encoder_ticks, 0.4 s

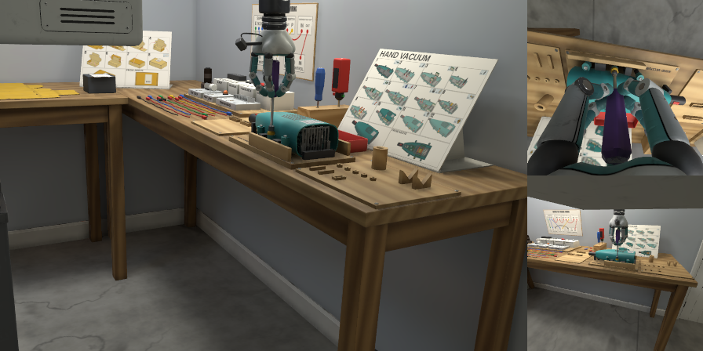R joints -27 46 91 0 40 -19, 598 269 1016, 5 2 -100, 70 72 5, 19, tips 0 -19 145, 19 -6 146, 11 14 145, -10 13 144, -16 -5 145. Torso joints 856. Base. Camera -69 -916 1179, 46 84 -27, 88 -47 4
1746,2575,3083,2047,2498,1830,19,0,-19,145,19,-6,146,11,14,145,-10,13,144,-16,-5,145,856,0,0,2048

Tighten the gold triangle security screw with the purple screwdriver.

1735,2580,3073,2007,2515,2391,4,1,1,133,-12,-6,126,2,-2,135,-2,1,136,5,-4,132,856,0,0,2048
